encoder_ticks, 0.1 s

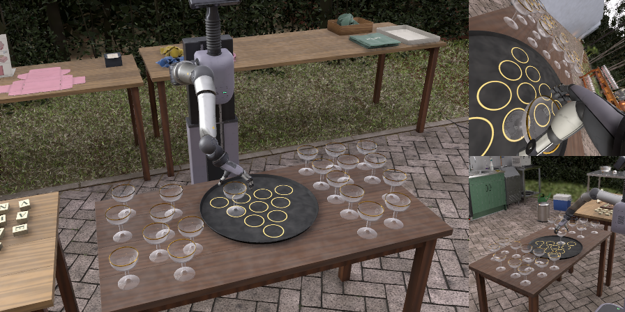R joints 110 -12 -15 65 -107 50 66, 597 -49 115, 2 -2 -100, 36 93 -2, 81, tips 13 -21 98, 18 100 98, 3 100 99, -11 101 96. Torso joints 774. Base. Camera 2038 -387 1055, -85 20 -48, 24 97 -3
3294,1911,1882,2792,832,2618,2804,81,13,-21,98,18,100,98,3,100,99,-11,101,96,774,0,0,2048

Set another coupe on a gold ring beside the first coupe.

3357,1931,1870,2854,828,2647,2796,81,13,-22,98,18,100,98,3,100,99,-11,101,96,774,0,0,2048
